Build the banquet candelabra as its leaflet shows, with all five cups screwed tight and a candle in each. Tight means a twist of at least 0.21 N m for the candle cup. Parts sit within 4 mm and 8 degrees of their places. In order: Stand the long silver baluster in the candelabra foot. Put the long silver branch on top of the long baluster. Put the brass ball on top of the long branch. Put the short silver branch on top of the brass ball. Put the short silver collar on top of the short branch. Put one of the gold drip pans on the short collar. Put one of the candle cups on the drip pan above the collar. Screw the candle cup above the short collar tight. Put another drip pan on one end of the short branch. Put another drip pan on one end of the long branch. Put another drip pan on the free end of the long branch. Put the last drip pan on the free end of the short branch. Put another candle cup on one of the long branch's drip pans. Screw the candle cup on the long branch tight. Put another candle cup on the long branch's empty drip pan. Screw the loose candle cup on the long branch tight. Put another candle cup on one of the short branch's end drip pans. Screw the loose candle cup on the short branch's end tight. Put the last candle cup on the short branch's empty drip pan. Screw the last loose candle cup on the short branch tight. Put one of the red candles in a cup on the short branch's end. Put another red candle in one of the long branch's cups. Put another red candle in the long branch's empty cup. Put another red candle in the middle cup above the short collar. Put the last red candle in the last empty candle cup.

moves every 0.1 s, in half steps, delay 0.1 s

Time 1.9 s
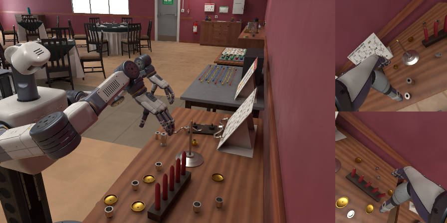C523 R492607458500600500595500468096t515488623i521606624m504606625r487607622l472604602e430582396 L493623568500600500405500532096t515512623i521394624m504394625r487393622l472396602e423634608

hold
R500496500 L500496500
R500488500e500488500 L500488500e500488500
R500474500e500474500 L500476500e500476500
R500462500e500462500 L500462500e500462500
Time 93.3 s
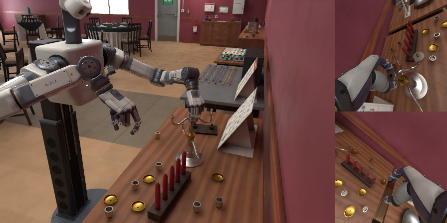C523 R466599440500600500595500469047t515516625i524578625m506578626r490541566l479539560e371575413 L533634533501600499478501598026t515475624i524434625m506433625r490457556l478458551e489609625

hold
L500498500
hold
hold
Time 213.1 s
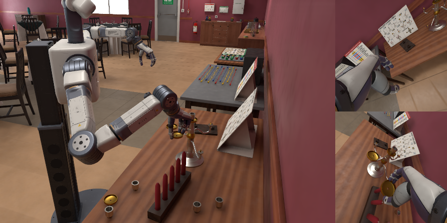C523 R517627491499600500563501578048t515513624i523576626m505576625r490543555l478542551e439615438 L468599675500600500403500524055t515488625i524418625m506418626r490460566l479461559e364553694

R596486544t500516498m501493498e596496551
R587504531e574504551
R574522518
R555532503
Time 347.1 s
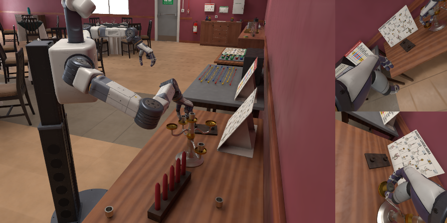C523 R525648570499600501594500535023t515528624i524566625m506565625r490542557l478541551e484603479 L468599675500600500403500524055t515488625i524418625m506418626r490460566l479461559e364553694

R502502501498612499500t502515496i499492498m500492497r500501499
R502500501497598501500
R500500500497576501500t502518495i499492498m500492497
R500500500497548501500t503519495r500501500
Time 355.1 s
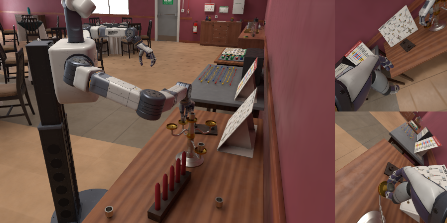C523 R525648570500600500542501591022t515528624i524565625m506565625r490541558l478541553e486590471 L468599675500600500403500524055t515488625i524418625m506418626r490460566l479461559e364553694

R500500500500584500500t502510497m500496498r500501498l500501498
R502500501500590500500i499492498
R502500501500598500500t502513497i499491498m500494498r500501499
R502500501500606500500t502518495i498489497m500492497
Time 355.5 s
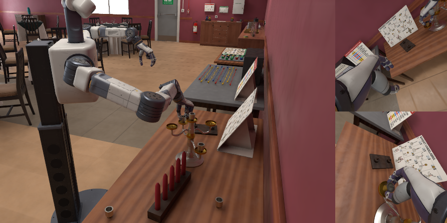C523 R525648570499600500588501548022t515528624i524565625m506565624r490542556l478542551e486595476 L468599675500600500403500524055t515488625i524418625m506418626r490460566l479461559e364553694

R502500501498610499500t503520494i498489497m500492497
R502500501498610499500
R502500501498592499500t503518495i499491497m500494498e509522585
R500500500498570499500t503517495
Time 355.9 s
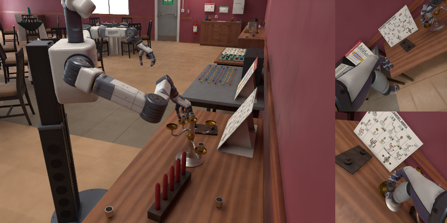C523 R525648570500600501597500476022t515528624i524565625m506564624r490543556l478542551e488602492 L468599675500600500403500524055t515488625i524418625m506418626r490460566l479461559e364553694

R500498500497540501500t503516496i498492498m500495499
Rt503515496i498493498
Rt503514496m500495498
R503500499500500500500t503513497i499493498m500496498
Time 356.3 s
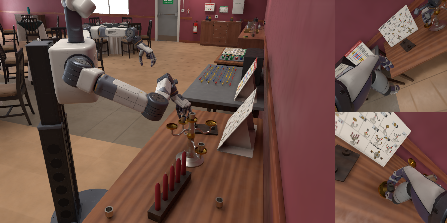C523 R525648570500600500591500459022t515528624i524565625m506565625r490543556l478542551e488603498 L468599675500600500403500524055t515488625i524418625m506418626r490460566l479461559e364553694

Rt503512497i499494498
R502500501500490500500t501507498i499497499m500498499
R502500501500468500500t500501500i499500500m500500501
R503500499500442500500t500498500i500502500m500502500
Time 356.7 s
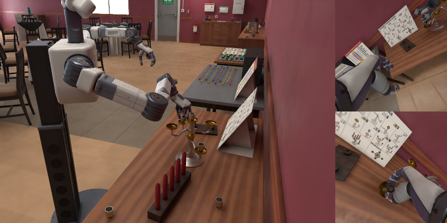C523 R525648570500600500595500468024t515526624i523565625m506565625r490543556l478542551e488603495 L468599675500600500403500524055t515488625i524418625m506418626r490460566l479461559e364553694

R501500498500414500500t500497500i500504500m500504500e497472421
R498502499500396500500t500496500i501506500m500506500r500499502l500499501
R499502497501388503500t499496499r500499504l501498503
R498500499502392501500t500498500l501498506e486466426
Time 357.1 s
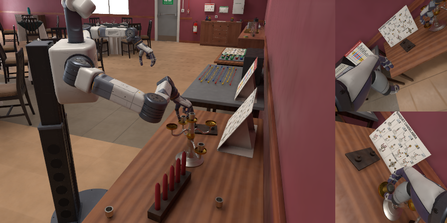C523 R525649570500600499593501536034t515522624i524571625m506571625r490542558l478541552e487597479 L468599675500600500403500524055t515488625i524418625m506418626r490460566l479461559e364553694

R500500500502402501500r500499506l500500504
R500500500502408501500m500501500l500500502e501454469
R500500500502414501500r500499505l500500502
R501498498502420501500r500500502
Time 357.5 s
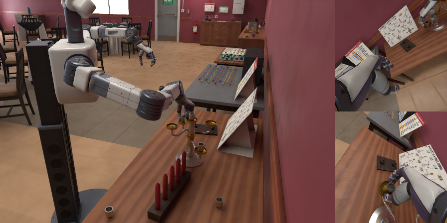C523 R525648570500600498551501586036t515521624i524572625m506572625r490540564l478540557e487589472 L468599675500600500403500524055t515488625i524418625m506418626r490460566l479461559e364553694

R501500498502422501500r500500502
R502498501503422502500l500500501
R501500503502418501500
R499500502502414501500
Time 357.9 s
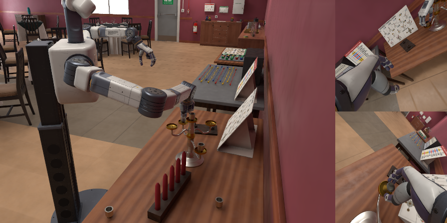C523 R525648570500600499496501600036t515521624i524572625m506572625r490540566l478540558e488590476 L468599675500600500403500524055t515488625i524418625m506418626r490460566l479461559e364553694

R500502500500402500500l501499501
R500500500500392500500
R499500502500388500500
R501500503500396500500t500505500i500496500m500495500
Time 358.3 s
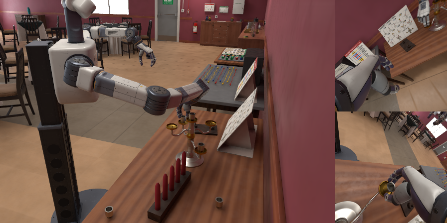C523 R525649570500600500430500571036t515521624i524572625m506572625r490540566l479539559e492592495 L468599675500600500403500524055t515488625i524418625m506418626r490460566l479461559e364553694

R502498501500418500500
R500498500497452501500t500505500i500496500m500495500
R499500497497500501500t500504500i500496500m500496500
R499502497498546499500t500506499i499498500m500497499r500500499e501504448
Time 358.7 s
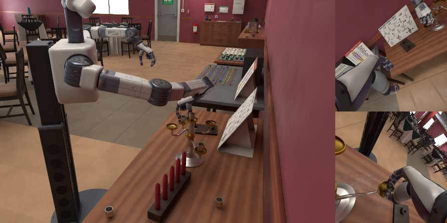C523 R525648570499600500409499542027t515525625i524567625m506566625r490540566l479539559e493591507 L468599675500600500403500524055t515488625i524418625m506418626r490460566l479461559e364553694

R501502496498584499500t501518495i499493498m500493497r500500497l500500498
R501500498498604499500t503522493i498490497m500491496
R501500498500612500500t503520493r500500497l501500497e478508385
R500498500501608498500t504521493i498488497m499489496r500500497
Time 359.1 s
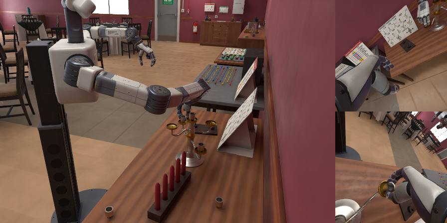C523 R525649570500600499455501589022t514529624i524566625m506565625r490540563l479539557e490593486 L468599675500600500403500524055t515488625i524418625m506418626r490460566l479461559e364553694

R498498499501598498500l501501497
R498498499503588499500t503520494r500500497
R500500500503582499500t503519494i499489497l500500498
R500500500501580498500t502517495i499490497m501491497r499500497l500500498
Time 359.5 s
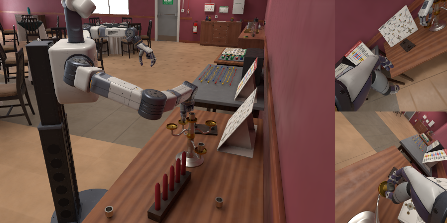C523 R525649570499600500520501598022t515529624i524566625m505565625r491540560l479540554e487590473 L468599675500600500403500524055t515488625i524418625m506418626r490460566l479461559e364553694

R500500500500578500500t502515496i499491498m501493498l500500498
R499500502500580500500t501513497i499492498m500494498r500501498l500501498
R499500502500584500500t501512497i499493498
R500500500500592500500t502511497i499494498m500495498r500501499l500501499
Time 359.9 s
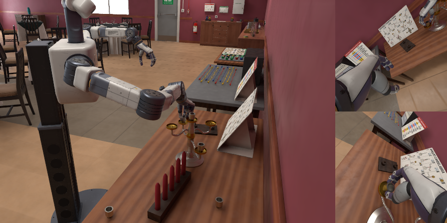C523 R525648570499600500570501572023t514528624i524566625m506565625r490541557l479540552e486591472 L468599675500600500403500524055t515488625i524418625m506418626r490460566l479461559e364553694

R500500500500602500500t502510497r499501499l500501499
R500500500498608499500t502510498i499495499
R501500503498610499500t502511497i498494498r500501499
R501500503498606499500t502515496i498493498m499494498r500502499e512528594
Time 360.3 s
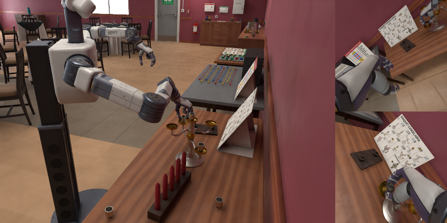C523 R525648570500600501600500504023t515527624i524565625m506564625r490542556l478541551e488599485 L468599675500600500403500524055t515488625i524418625m506418626r490460566l479461559e364553694

R500500500498586499500
R500500500497554501500t502510498i500496499m500496499r500501500
R500500500497504501500t501502500i500499500m501499500r500499500
R500500500499458502500t500498500i500502500m501502500
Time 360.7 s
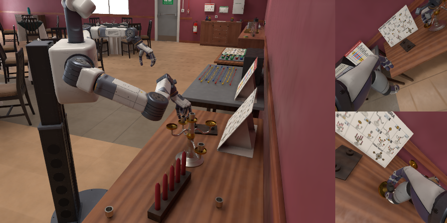C523 R525648570500600500594500467024t514526624i524565625m506565625r490543556l478541551e489602495 L468599675500600500403500524055t515488625i524418625m506418626r490460566l479461559e364553694

R500500500499420502500t500496500i500504500m500504500r500499500e499472430
R501502498499398502500t500495500i500505500m500505500
R500502500499390502500t500497500
R498500499502392501500m500503500r500499502l500499501e485470425
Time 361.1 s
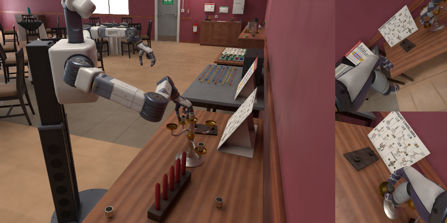C523 R525649570500600499595501532033t515522624i524570625m506570625r490542556l478541551e487596480 L468599675500600500403500524055t515488625i524418625m506418626r490460566l479461559e364553694

R498498499502400501500i500501500m500502500r500499504l500499503e492460444
R500500500502408501500l500498506e498454463
R500500500502412501500i500501500m500501500r500499506l501499505
R503498499502418501500
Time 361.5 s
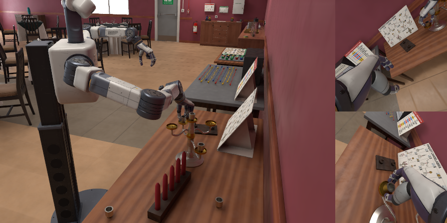C523 R524649570500600499553501585035t515521624i524571625m506571625r490541561l478539556e487588472 L468599675500600500403500524055t515488625i524418625m506418626r490460566l479461559e364553694

R503498499502422501500r500500504l501500502
R502500501502422501500r500500502l500500502
R499500502502422501500r500500502
R499500502502418501500l500500501
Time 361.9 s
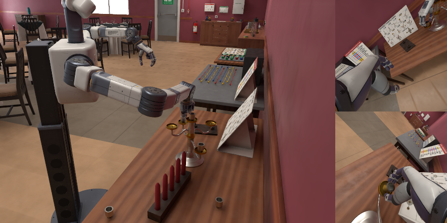C523 R525649570500600499500501600036t515521624i524572625m506572625r490540565l479539559e488589476 L468599675500600500403500524055t515488625i524418625m506418626r490460566l479461559e364553694

R502500501502408501500
R502502501500396500500
R501500503500390500500
R499498502500392500500t500506500i500496500m500495500
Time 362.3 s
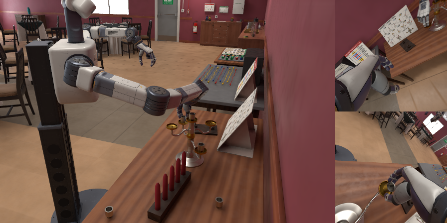C523 R525649570500600500434500575036t515521624i524572625m506572625r490540566l479539559e492592493 L468599675500600500403500524055t515488625i524418625m506418626r490460566l479461559e364553694

R500498500500410500500
R500500500497438501500i500496500m500495500
R501500498496486499500t500499500i500496500m500497500
R501500498497534498500t501508498m500497499e503498463
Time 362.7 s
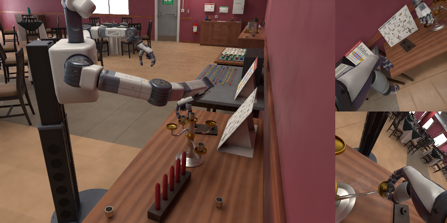C523 R525648570499600500409499541027t515525625i524567625m506566625r490540566l479539559e493591508 L468599675500600500403500524055t515488625i524418625m506418626r490460566l479461559e364553694

R501500496498574499500t502520494i499493498m500493497r500500497l500500498
R501500496498598499500t503526491i498490496m499489495l501500497
R499500497500610500500t504526491i498489496m499489495r500500497e480508381
R500498500501610498500t504523492r500500497l501501498
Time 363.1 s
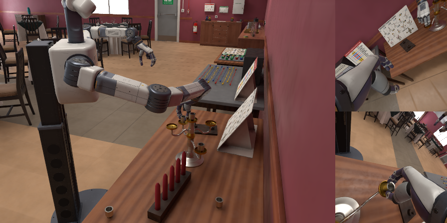C523 R525649570499600499451501587022t514529623i523566624m506565624r490540563l479539557e491592488 L468599675500600500403500524055t515488625i524418625m506418626r490460566l479461559e364553694

R500498500501600498500t504525491i499488496m500488495r500500497l501501498
R500498500501590498500t504524491r500500497l500500498
R500498500501584498500t504522492i498490497m500489496r500500497l500500498
R500498500501580498500t504521493m500490496l500500498
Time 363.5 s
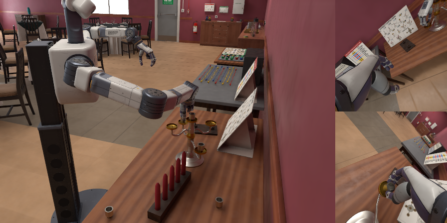C523 R525649570500600499515501599022t514529624i524566624m506565624r491540559l479540554e487590474 L468599675500600500403500524055t515488625i524418625m506418626r490460566l479461559e364553694

R500498500501578498500t503519494i498491498r500501498l500501498
R499500502500578500500m500491497l500501498
R499500502500584500500t503517495i499491498r499501498
R502500501500590500500i499492498m500492497r499501499l500501499
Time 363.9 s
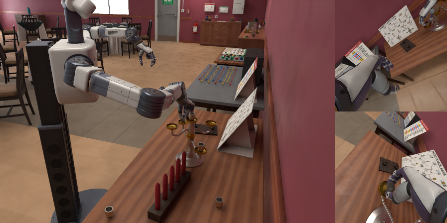C523 R525649570500600499566501575022t514529624i524566625m506566625r490541557l479541552e487590472 L468599675500600500403500524055t515488625i524418625m506418626r490460566l479461559e364553694

R502500501501598498500t503515496
R502500501500606500500i498493498m499493497r500502499
R502500501500612500500t502515496
R502500501498610499500
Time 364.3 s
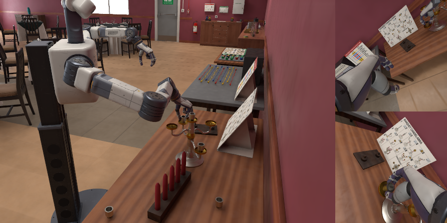C523 R525649570499600501599500510022t515528624i523566625m506565624r490543556l478542551e488597484 L468599675500600500403500524055t515488625i524418625m506418626r490460566l479461559e364553694

R500500500497592501500e509520585
R500500500497570501500t502517495
R500498500497538501500t503519494i499491497m500491497
R501498498497516501500
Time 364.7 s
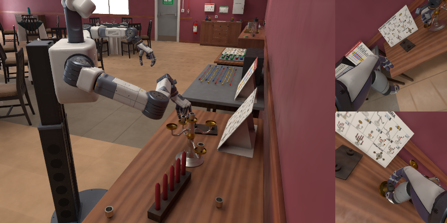C523 R525649570500600500592500461022t514528624i523566625m505565624r490543556l478542551e489601497 L468599675500600500403500524055t515488625i524418625m506418626r490460566l479461559e364553694

R501500498
hold
hold
R501500498500482500500t502511498i499495499m500495499
